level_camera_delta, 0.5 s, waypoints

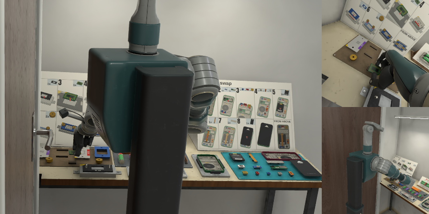R -246 727 1714, -20 98 -5, -23 0 97, 12, tips 17 27 107, 18 64 108, 6 44 63, -10 41 57, -22 41 51. Base. Camera 768, 3 29 96, 100 -9 0

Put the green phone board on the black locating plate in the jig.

R523495486499411500488t500505497i501493498m500500500r500502499l500500500 B500500500
